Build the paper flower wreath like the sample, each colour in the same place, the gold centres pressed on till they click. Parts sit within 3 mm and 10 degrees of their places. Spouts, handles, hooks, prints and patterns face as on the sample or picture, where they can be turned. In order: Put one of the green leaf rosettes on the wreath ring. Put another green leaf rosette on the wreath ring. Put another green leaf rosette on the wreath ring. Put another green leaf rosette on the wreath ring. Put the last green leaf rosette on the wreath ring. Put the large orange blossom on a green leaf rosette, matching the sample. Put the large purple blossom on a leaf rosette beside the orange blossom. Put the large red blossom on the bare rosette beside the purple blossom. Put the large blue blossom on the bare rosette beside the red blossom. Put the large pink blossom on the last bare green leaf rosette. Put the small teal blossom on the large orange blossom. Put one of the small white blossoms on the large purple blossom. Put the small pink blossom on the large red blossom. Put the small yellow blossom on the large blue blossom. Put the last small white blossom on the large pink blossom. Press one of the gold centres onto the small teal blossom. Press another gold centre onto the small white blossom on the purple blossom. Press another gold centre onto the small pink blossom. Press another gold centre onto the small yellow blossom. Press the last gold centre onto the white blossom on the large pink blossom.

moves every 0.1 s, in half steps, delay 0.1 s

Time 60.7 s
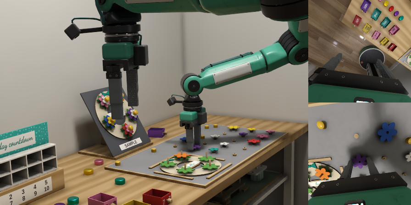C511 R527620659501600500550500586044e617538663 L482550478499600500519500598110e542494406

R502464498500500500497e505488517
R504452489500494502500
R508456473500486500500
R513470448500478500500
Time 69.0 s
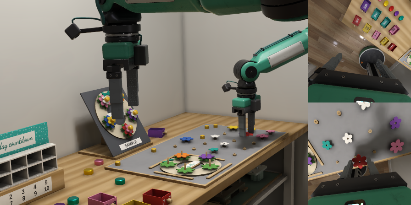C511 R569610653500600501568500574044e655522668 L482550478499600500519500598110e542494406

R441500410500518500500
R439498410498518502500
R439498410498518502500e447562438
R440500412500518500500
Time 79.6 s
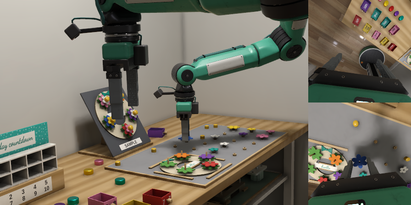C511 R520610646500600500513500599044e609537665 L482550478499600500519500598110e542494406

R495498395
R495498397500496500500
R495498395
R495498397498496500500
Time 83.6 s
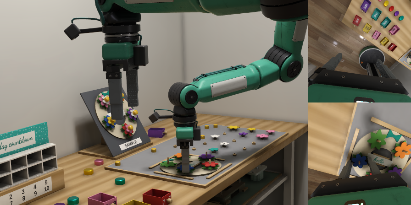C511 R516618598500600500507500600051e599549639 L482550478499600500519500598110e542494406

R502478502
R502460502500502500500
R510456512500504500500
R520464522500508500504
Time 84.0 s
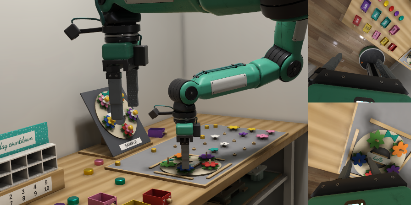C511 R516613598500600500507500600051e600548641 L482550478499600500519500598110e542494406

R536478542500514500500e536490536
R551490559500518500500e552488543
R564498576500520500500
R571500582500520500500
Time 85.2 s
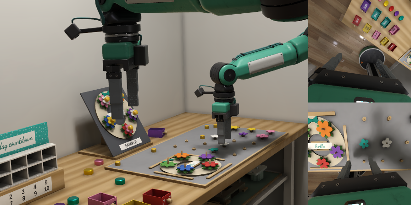C511 R554610643499600500546501589055e643528668 L482550478499600500519500598110e542494406

R573500584500520500500
R573500584500520500500
R574498585500520498500
R573498584502520498500
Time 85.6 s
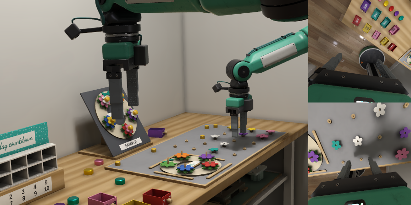C511 R569610660499600499558501581055e656515674 L482550478499600500519500598110e542494406

R573500584502520500500
R573504582500520500500
R566514577500522500500
R556524565502520500500
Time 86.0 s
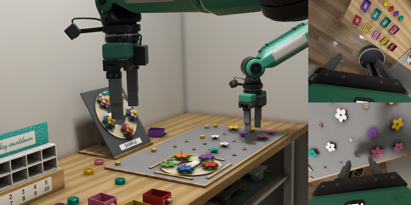C511 R584610677500600499570501572055e664505676 L482550478499600500519500598110e542494406

R542524545502516500500
R528518530500510500500
R513510515
R505504503500502498500
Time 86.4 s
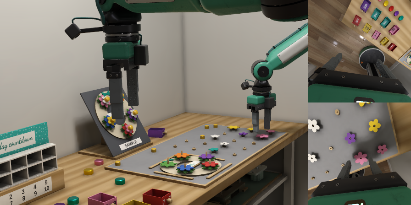C511 R591615686499600499577501564055e666504675 L482550478499600500519500598110e542494406

R502500498
hold
hold
hold
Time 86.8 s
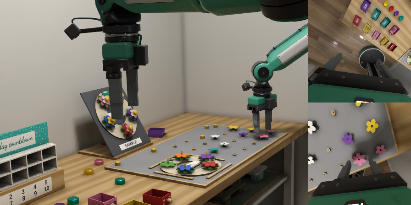C511 R592615687500600500577500564055e666504675 L482550478499600500519500598110e542494406

R500498498
hold
hold
R500498498
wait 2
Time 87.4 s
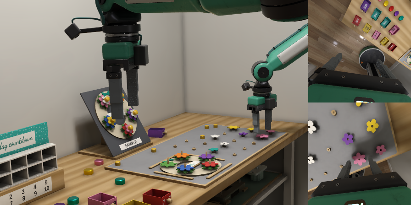C511 R591615686500600500577500564055e666505675 L482550478499600500519500598110e542494406

R503510496502498502500
R503520495
R503524496500498500500
R500518500
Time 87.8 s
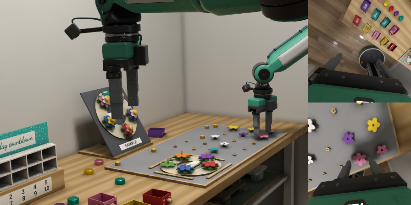C511 R592618686499600500576500565055e665507674 L482550478499600500519500598110e542494406

R500512500
hold
hold
R502500498500500500486
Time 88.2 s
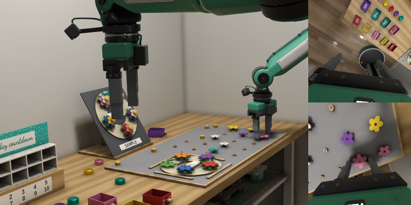C511 R591620686500600500576500565055e664508674 L482550478499600500519500598110e542494406

hold
R502498500
R502498500
hold
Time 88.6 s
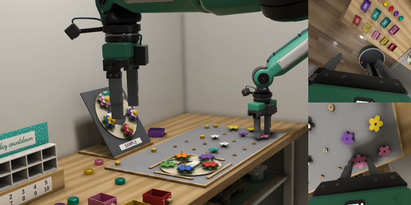C511 R592620686500600500576500565044e664508674 L482550478499600500519500598110e542494406

R502500498500500500497
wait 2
R500482500
R498464498
R491452492
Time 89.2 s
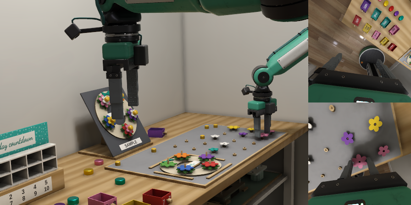C511 R591617686500600500576500565044e665506675 L482550478499600500519500598110e542494406

R481452482500502500500
R462466468500504500500
R445486452500506500500
R429496438500508502500
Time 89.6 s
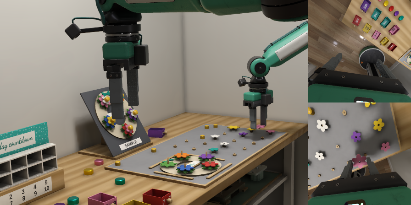C511 R584610679500600500578500563044e664507675 L483550478499600500519500598110e542494406

R422500433500508502500
R418500430500506500500
R416500430500506500500
R418498430500506500500
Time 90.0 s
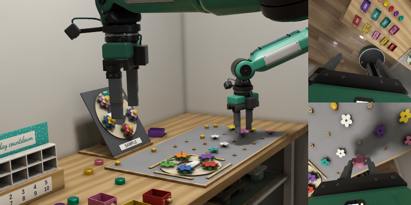C511 R567610666500600500581500559044e654521669 L482550478499600500519500598110e542494406

R417498428500506502500
R418498430500506502500
R418500430500506500500
R420500433500506500500
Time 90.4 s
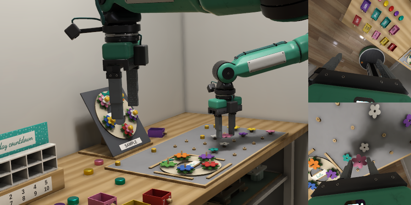C511 R549610651500600500583500555044e640534661 L482550478499600500519500598110e542494406

R418500430500506500500e421548459
R418498430500508500500
R418498430500508500500
R418498430500506502500
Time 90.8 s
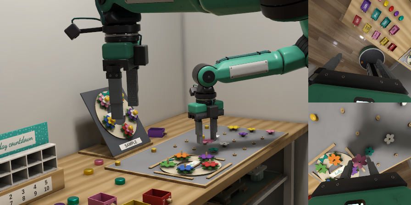C511 R532610637500600501586499551044e624544652 L482550478499600500519500598110e542494406

R418500430500506502500
R418500430500506502500
R422500433500506500500
R427500438500506500500
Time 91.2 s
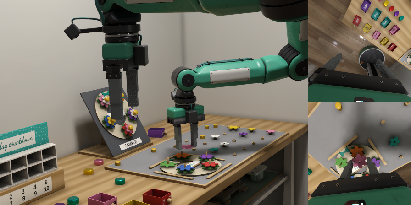C511 R515610622500600501588500547044e607549640 L482550478499600500519500598110e542494406

R437502448500506502500
R457504463500504502500
R474502478500504500500
R487500491
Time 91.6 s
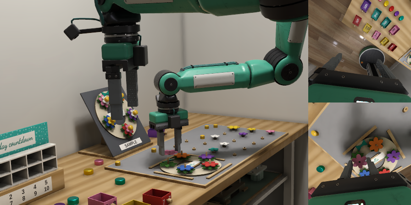C511 R504611614500600501590500544044e596550633 L482550478499600500519500598110e542494406

R498500498
hold
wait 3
R503498505
hold
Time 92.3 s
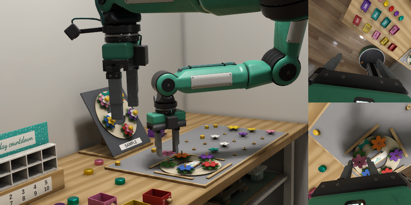C511 R504611613500600501590500544044e596550632 L482550478499600500519500598110e542494406

hold
hold
R504502501498500502500
R504506499
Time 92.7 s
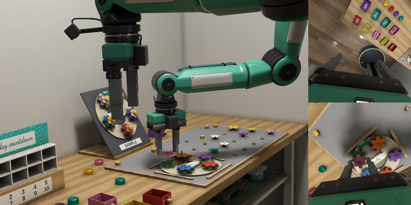C511 R504611614500600500590500544044e596550632 L482550478499600500519500598110e542494406

R504510501
R504512501
R502516500
R502518500
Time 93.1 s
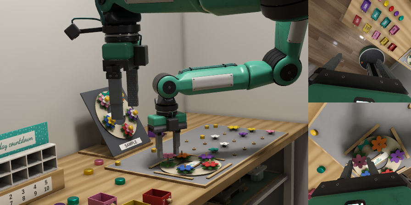C511 R504614613500600500590501544044e596551632 L482550478499600500519500598110e542494406

R502518502e493498503
R502514502
R504512503
R502508500
